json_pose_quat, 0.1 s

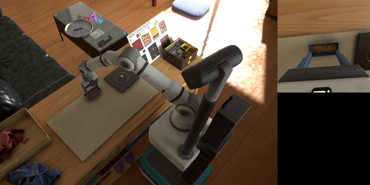R 673 230 80, 0 -1 -100, 4 -100 1, 82. Base. Camera -212 643 1308, 42 -41 -81, -70 -71 0
{"arm": {"position": [0.673, 0.230, 0.080], "rotation": [0.004, 1.000, 0.020, 0.001], "gripper": 0.082}, "base": [0.000, 0.000, 0.000]}

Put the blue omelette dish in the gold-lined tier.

{"arm": {"position": [0.673, 0.230, 0.071], "rotation": [0.002, 1.000, 0.020, 0.003]}}
